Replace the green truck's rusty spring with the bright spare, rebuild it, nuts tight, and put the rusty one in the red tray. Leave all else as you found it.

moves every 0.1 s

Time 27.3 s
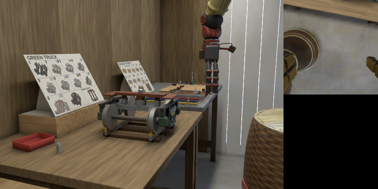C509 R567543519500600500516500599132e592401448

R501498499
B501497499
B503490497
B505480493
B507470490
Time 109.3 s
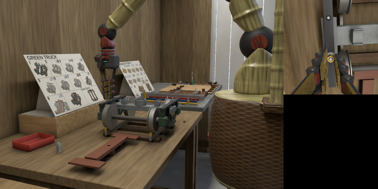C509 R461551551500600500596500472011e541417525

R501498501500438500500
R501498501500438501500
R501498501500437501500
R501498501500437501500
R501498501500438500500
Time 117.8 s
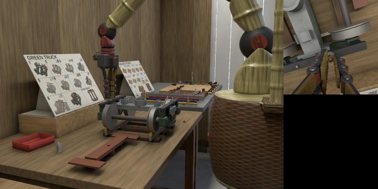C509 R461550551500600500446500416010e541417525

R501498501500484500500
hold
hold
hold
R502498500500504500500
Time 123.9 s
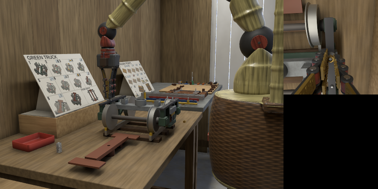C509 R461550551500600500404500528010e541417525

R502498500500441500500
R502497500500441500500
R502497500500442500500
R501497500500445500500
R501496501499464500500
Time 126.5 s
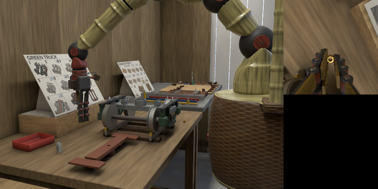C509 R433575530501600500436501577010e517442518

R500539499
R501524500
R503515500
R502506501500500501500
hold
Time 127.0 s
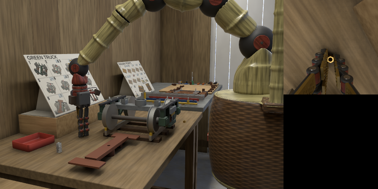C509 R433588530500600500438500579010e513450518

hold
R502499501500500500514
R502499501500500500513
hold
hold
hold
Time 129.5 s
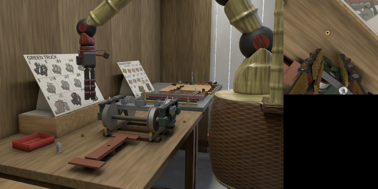C509 R442546537499600500469500595032e531423519

R536475528500538499500
R538490529500540499500
R537499528500539500500
R531507523500532499500
R522509517500523499500
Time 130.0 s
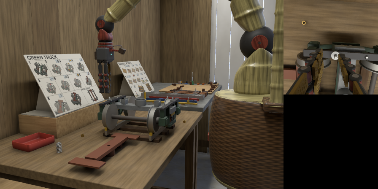C509 R459544550499600500530500595032e543415524

R512507509500512499500
R505502503500505500500
R502499500
hold
hold
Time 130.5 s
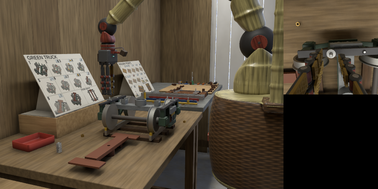C509 R461545551500600500538500593032e543415525

R501506501
R501514501
R502518500
R501514500
R501507500
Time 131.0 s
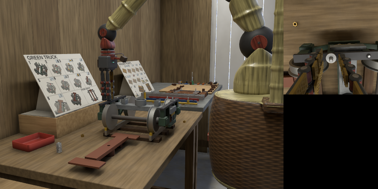C509 R461552551500600500538500593032e541418526

hold
hold
R502498501500500500481
hold
hold
hold
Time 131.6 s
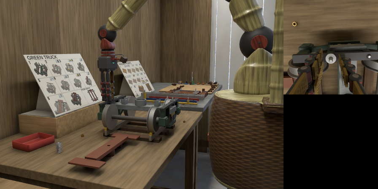C509 R461553551500600500538500593031e540418526

hold
hold
hold
hold
hold
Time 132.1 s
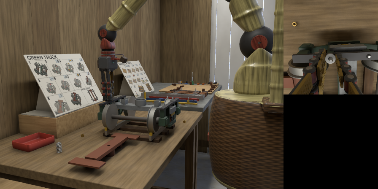C509 R461553551500600500538500593019e540418526

R501498500500500500490
hold
hold
R502497500
R502492500
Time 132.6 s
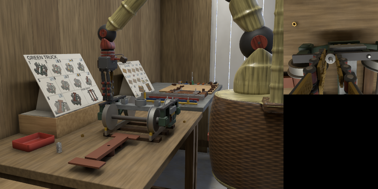C509 R461552551500600500538500593019e540418526

R501487500
R501482500
R501482500
R501488500
R502495501
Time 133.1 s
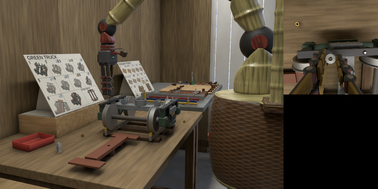C509 R461546551500600500538500593019e543415525

hold
hold
hold
R494491490
R486485478
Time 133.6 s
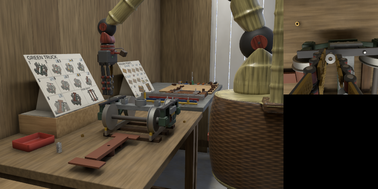C509 R460545550500600499538500593019e543415524

R475487464
R469497455
R465510451
R467521452
R470533456
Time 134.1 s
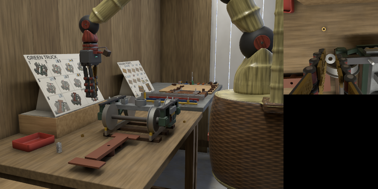C509 R444547528501600500538499593019e532421515

R474541461
R479549468
R483554475
R489557484
R494555490
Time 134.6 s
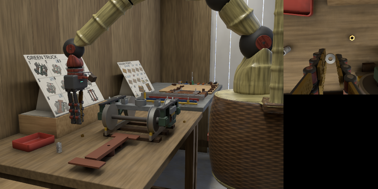C509 R433572513501600500538499593019e518439508

R498544496
R500531500
R502519502
R502511502
R501505501
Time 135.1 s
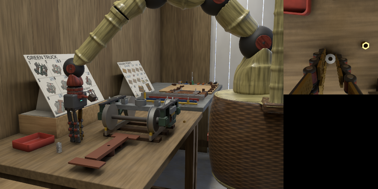C509 R433588512500600500538500593019e513449508

hold
hold
R501499500500500500515
R502499501500500500513
hold
R502499501
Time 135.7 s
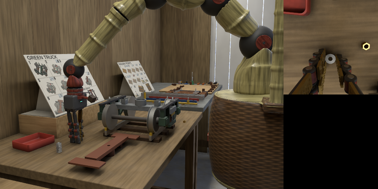C509 R433589512500600500538500593022e512449508

hold
hold
hold
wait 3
R501484500
R502468501
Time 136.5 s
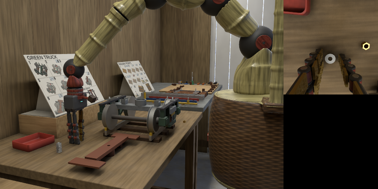C509 R433588512501600500538500593032e513449508

R504450502
R511442504
R519437506
R528438509
R538445513
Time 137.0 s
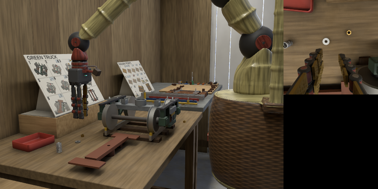C509 R439560514499600500538500593032e526428509

R546452516
R554461518
R558468520
R562477521
R564483522
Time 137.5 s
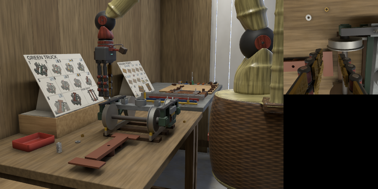C509 R465542523499600500538501593032e550408511

R566489521
R566494522
R566498522
R566501523
R566504522
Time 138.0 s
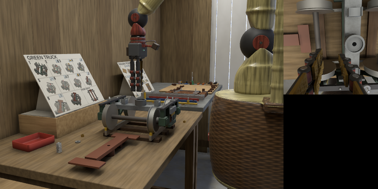C509 R497539533499600500538501593032e573398513

R566506522
R564509522
R561510521
R551510517
R538508512
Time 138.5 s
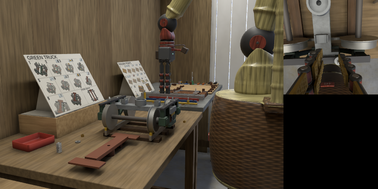C509 R527543543499600499538501593032e590395512

R521505507
hold
hold
hold
hold
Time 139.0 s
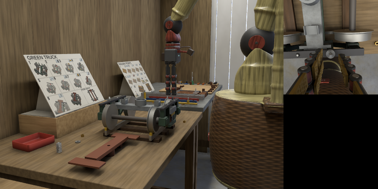C509 R532545545500600500538500593032e591395512

hold
R502499500
R502499500
hold
hold
R501508500
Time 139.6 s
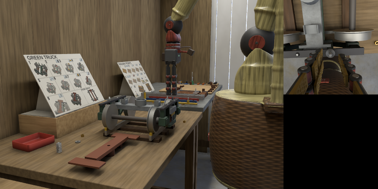C509 R532545545500600500538500593032e591395512

R501516500
R501519500
R501515500
R501508500
hold
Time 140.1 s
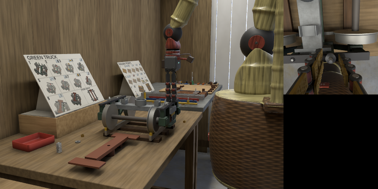C509 R532553545500600500538500593032e585398516

R501499500500499501490
R501499500500499501481
R501499500500500500500
hold
hold
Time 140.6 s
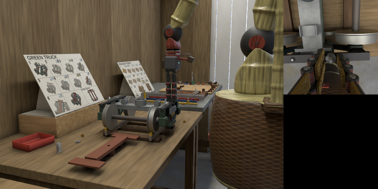C509 R532553544500600500537500593021e585398516

hold
hold
hold
hold
R501498500500500500490
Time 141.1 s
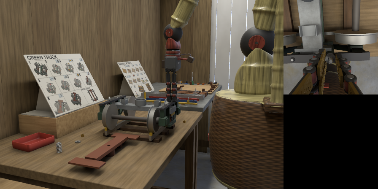C509 R532553544500600500537500593019e585398516

hold
R501493500
R501487500
R502482500
R502483500
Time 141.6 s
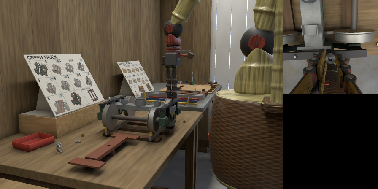C509 R533548544500600500537500593019e589396514

R501488500
hold
hold
hold
hold
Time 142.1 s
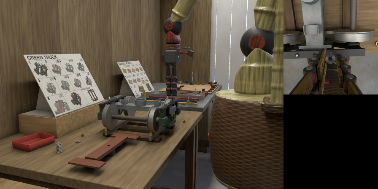C509 R532546544500600500537500593019e590396513

R501488509500496501500
R499477520500491501500
R496470535500484500500
R495474546500478499500
R493484554501474499500
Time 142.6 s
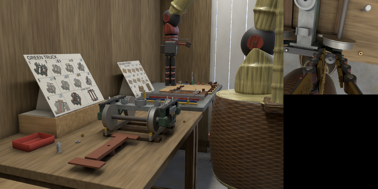C509 R531536559500600499513501599019e592394514

R494497557501473500500
R494514555501474500500
R495528551501476500500
R496543542502479500500
R497553534502483500500
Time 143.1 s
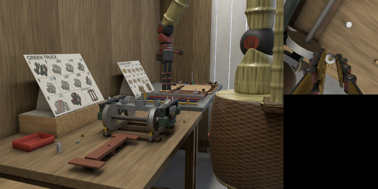C509 R527548584500600498472502596019e579401532

R498561524502487500500
R499564517502491501500
R499564510501494501500
R500560505501497501500
R500549501
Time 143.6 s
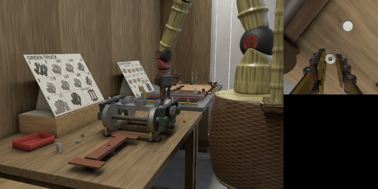C509 R526580592500600499461501592019e564419551

R501536499
R501522498
R501514498
R501506499
hold
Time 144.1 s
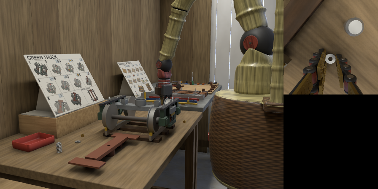C509 R527589592500600500461500592019e560426556

hold
R500500499500500500515
R500500499500499500513
hold
R501500498500500500500
R501500498
hold
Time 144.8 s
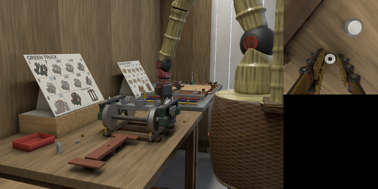C509 R526589592500600500460500592031e560426556

hold
hold
R501486498
R501472498
R500459499
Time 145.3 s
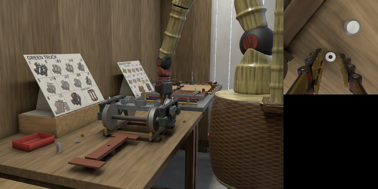C509 R526584592500600500460500592032e562423554

R502457498
R501454498
R500450497500499500500
R501443490500496499500
R501437480500492499500
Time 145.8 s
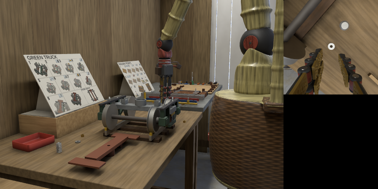C509 R527560590499600501458499591032e572408542

R502441466499487499500
R503450454499482500500
R503465444499478500500
R503477439499476499500
R503490436499475499500
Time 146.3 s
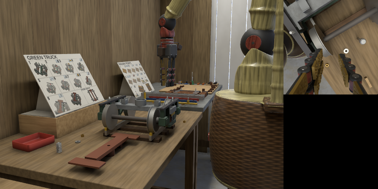C509 R528538567499600501432499574032e587396520

R503500436499474499500
R504512437499475500500
R503520442498477500500
R503525456498482500500
R502525473498488500500
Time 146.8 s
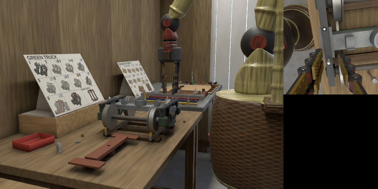C509 R528545538500600501409499542032e590395511

R502517488
R502506496
hold
hold
hold
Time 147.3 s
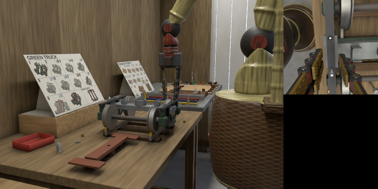C509 R529549535500600500407500537032e588396511

R501509500
R501518500
R502516500
hold
hold
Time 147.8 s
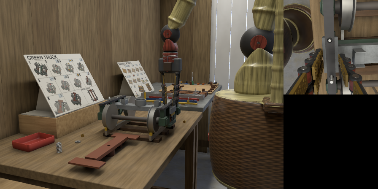C509 R529555535500600500407500538032e583398513

R502498500500500501478
hold
hold
hold
hold
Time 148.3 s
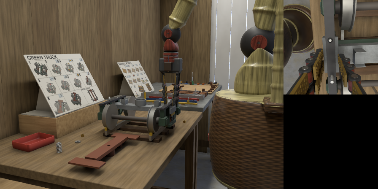C509 R529555535500600500407500538026e583398513

hold
hold
hold
hold
hold
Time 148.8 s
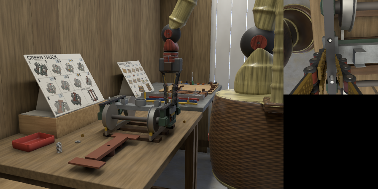C509 R529555535499600500407500538017e584398513

hold
hold
R501497500
R501491500
R501484500
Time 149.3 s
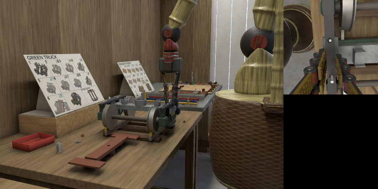C509 R529554535500600500407500538017e584398513

R502478500
R502476501
R502483501
R501492501
hold
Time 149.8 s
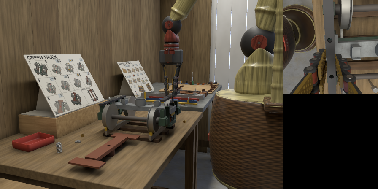C509 R529546535499600500407500538017e591395510

hold
R501498500
hold
R501497498
R495493486
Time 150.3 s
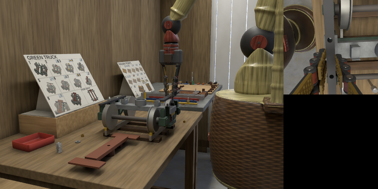C509 R529546535500600500407500538017e591395510

R489489470
R484489455
R481491447
R480495443
R479497443
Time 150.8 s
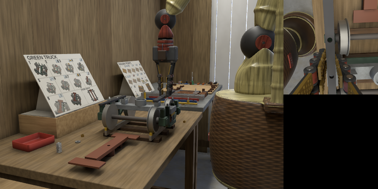C509 R520542513500600502407499538017e590395505

R480501443
R479503443
R480506443
R480509445
R482513450
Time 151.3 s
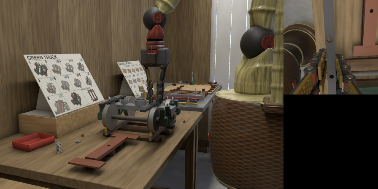C509 R509546485500600501407499538017e578398497

R486518459
R492524475
R498529491
R501532500
R501534501
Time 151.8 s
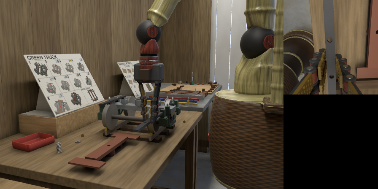C509 R505559473500600500407500538017e564405491

R502535501
R502536500
R502536500
R501535501
R502532501
